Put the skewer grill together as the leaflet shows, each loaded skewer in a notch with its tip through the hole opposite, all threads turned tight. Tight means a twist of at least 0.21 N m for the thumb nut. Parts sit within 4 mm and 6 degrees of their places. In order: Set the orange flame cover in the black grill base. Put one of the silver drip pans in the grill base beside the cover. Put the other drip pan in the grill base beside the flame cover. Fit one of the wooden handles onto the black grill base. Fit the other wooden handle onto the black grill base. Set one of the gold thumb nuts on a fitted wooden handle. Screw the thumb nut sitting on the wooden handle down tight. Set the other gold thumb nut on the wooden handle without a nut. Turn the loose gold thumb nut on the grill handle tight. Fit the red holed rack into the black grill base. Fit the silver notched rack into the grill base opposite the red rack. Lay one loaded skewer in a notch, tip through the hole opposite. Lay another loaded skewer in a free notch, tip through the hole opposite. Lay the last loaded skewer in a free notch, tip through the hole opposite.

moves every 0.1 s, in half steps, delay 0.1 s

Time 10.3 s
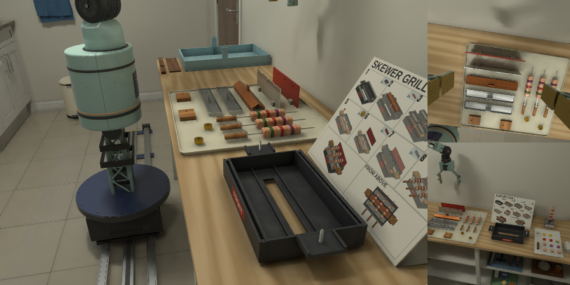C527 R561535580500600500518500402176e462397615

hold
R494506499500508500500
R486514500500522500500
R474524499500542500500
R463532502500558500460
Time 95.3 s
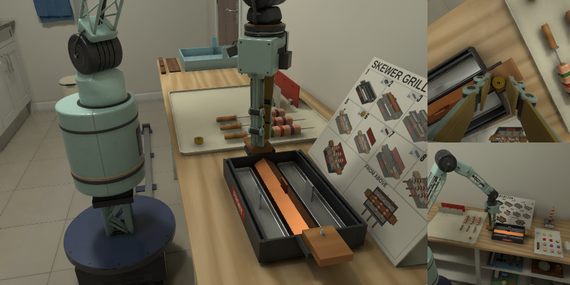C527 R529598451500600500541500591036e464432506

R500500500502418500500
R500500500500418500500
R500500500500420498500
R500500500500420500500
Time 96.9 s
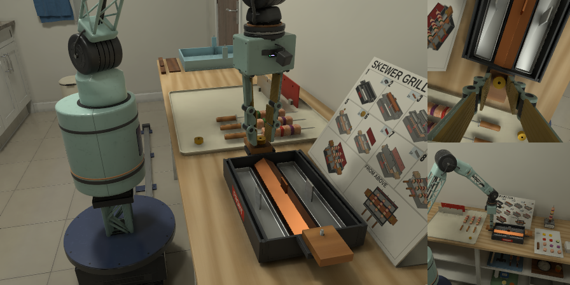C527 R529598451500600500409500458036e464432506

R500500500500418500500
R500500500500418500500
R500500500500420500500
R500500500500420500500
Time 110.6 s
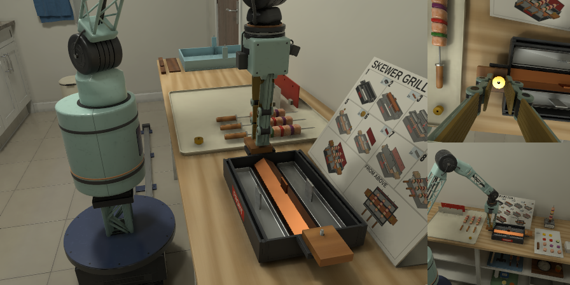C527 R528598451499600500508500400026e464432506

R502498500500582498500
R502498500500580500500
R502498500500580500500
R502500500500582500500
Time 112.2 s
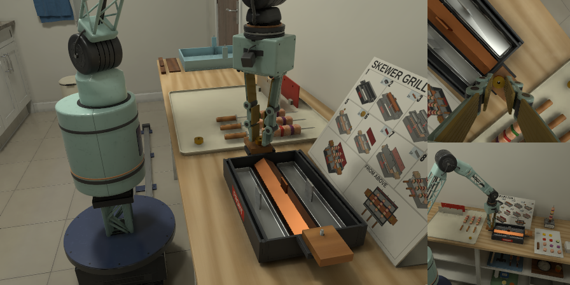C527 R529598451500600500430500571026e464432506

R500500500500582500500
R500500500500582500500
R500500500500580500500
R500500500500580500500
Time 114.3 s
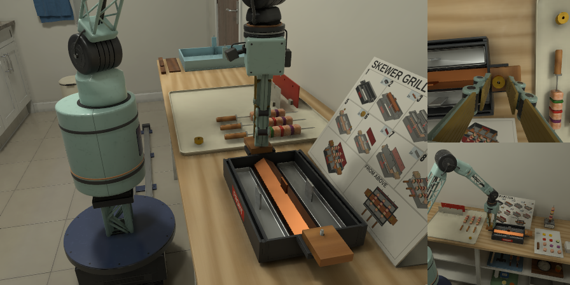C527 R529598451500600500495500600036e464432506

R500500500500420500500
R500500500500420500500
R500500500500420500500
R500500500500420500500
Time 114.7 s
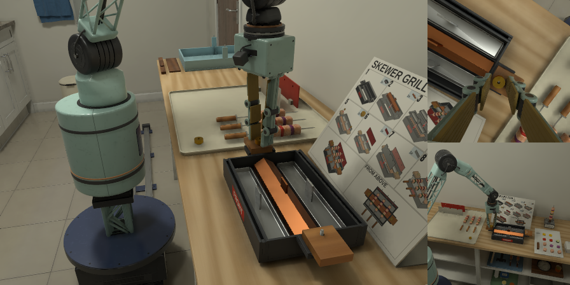C527 R529598451500600500439500580036e464432506

R500500500500420500500
R500500500500420500500
R500500500500420500500
R500500500500420500500
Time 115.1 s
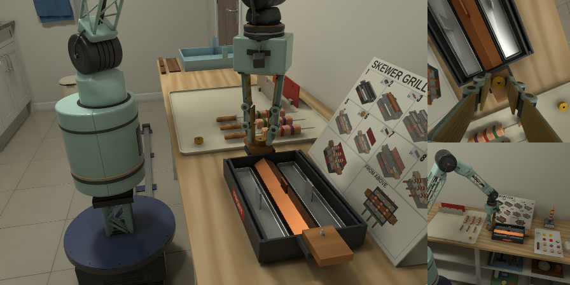C527 R529598451500600500405500531036e464432506

R500500500500420500500
R500500500500420500500
R500500500500420500500
R500500500500420500500
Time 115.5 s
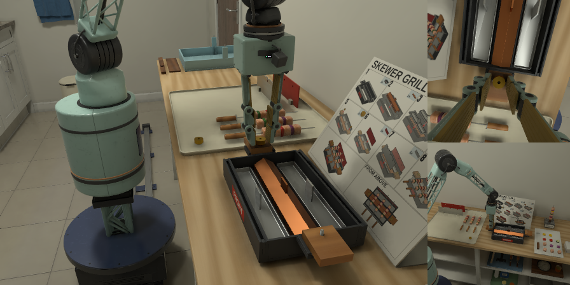C527 R529598451500600500404500471036e464432506

R500500500500420500500
R500500500500420500500
R500500500500430500500
R500500500500460500500
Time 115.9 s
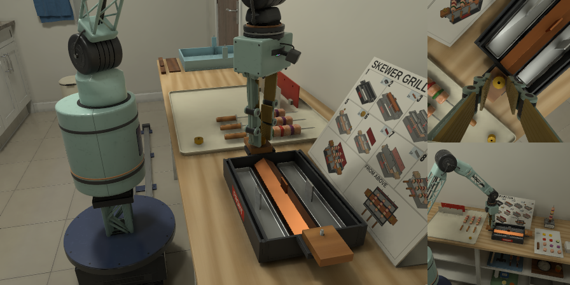C527 R529598451500600500438500422036e464432506

hold
hold
R500500500500502500465
hold
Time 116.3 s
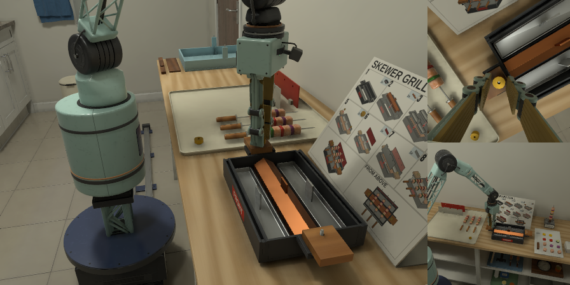C527 R529598451500600500452500412036e464432506

hold
hold
hold
R500500500500524500500
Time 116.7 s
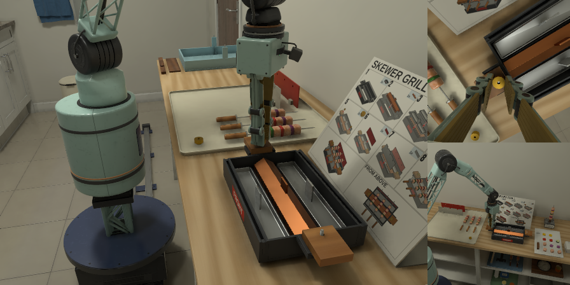C527 R529598451500600500452500412026e464432506

R500500500500558500500
R500500500500578500500
R500500500500582500500
R500500500500582500500
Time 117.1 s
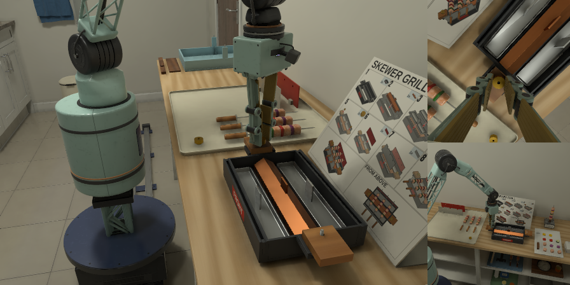C527 R529598451500600500424500435026e464432506

R502500500500582500500
R502500500500582500500
R502500500500582500500
R500500500500582500500
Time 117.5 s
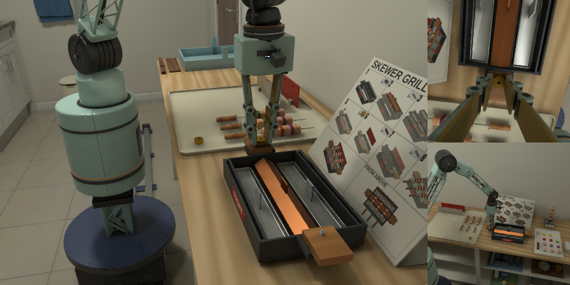C527 R529598451500600500400500491026e464432506

R502500500500582500500
R502500500500582500500
R502500500500582500500
R502500500500582500500
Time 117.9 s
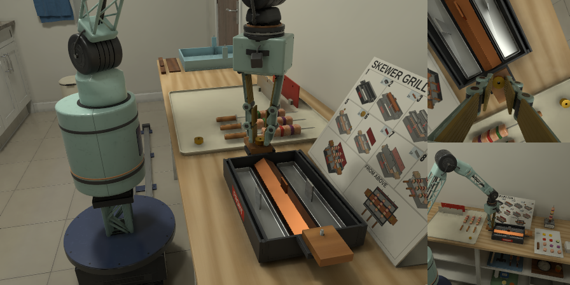C527 R529598451500600500414500550026e464432506

R502500500500582500500
R502500500500582498500
R502500500500582498500
R500500500500582498500
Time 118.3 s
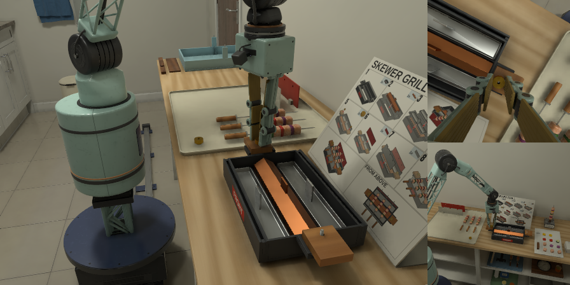C527 R529598451500600500458500591026e464432506

R500500500500584500500
R500500500500584500500
R500500500500576500500
R500500500500546500500
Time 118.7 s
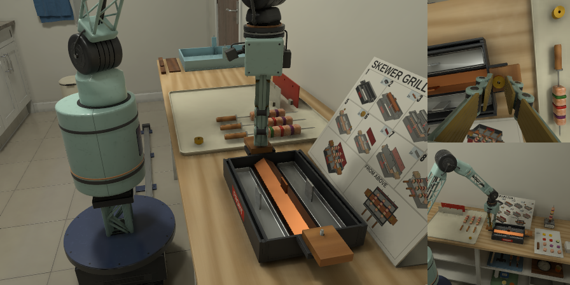C527 R529598451500600500518500598027e464432506

hold
hold
R500500500500500500513
hold
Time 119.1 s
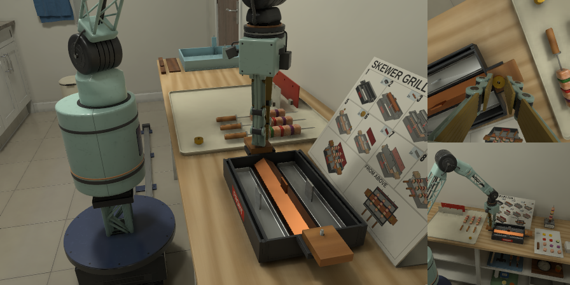C527 R529598451500600500537500593027e464432506

hold
hold
hold
R500488500
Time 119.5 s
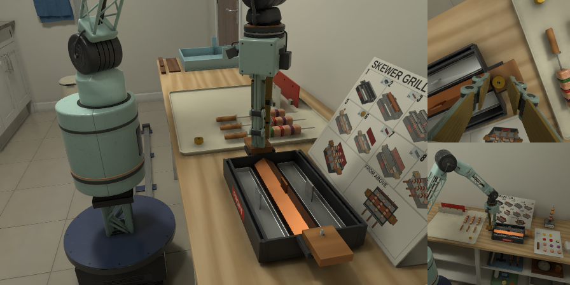C527 R529598451500600500537500593040e464432506

R500472500
R487460504500490500500
R468462507500476500500
R449474513500458500500
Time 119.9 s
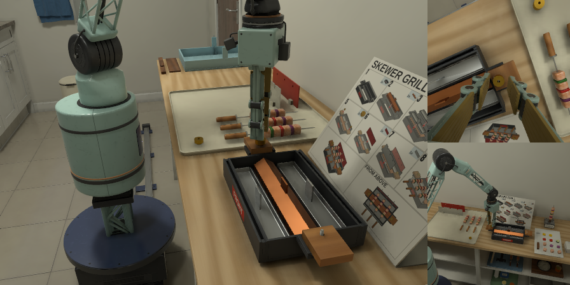C527 R527592451500600499533500595040e461430508

R435492521502442500504
R430504530502434502500
R431510537500432502500
R437512546500430502500
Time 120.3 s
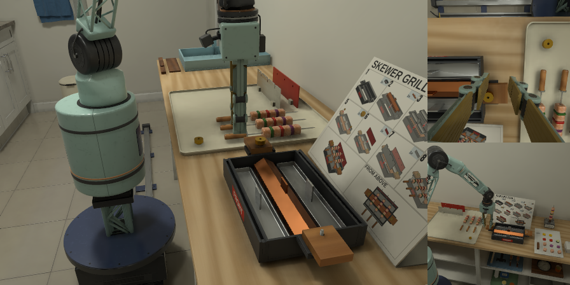C527 R513591456501600500490500599044e452424513

R440510552502428502500
R443512557502428502500
R447512560502428502500
R452514565501428504500
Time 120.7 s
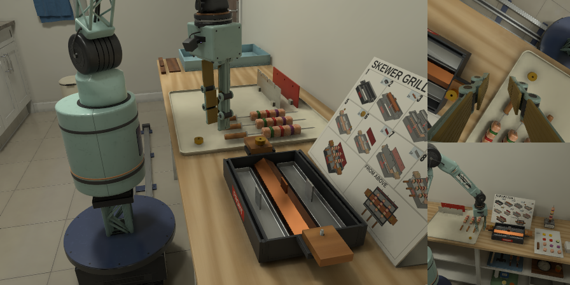C527 R500594468501600499440502580044e444419519

R454514567501428504500
R456522567502432502500
R459532562502436502500
R471540548502452502500
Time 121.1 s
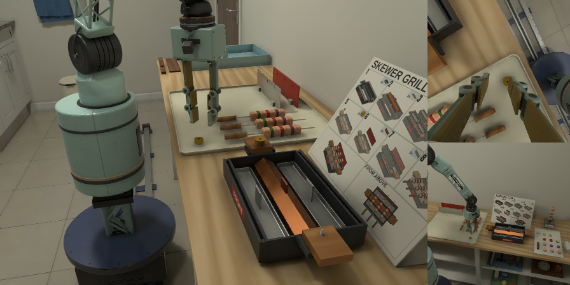C527 R491598482501600499408501539044e440416526

R485538528504472503500
R494526509
R498512502
R500500500502500500500
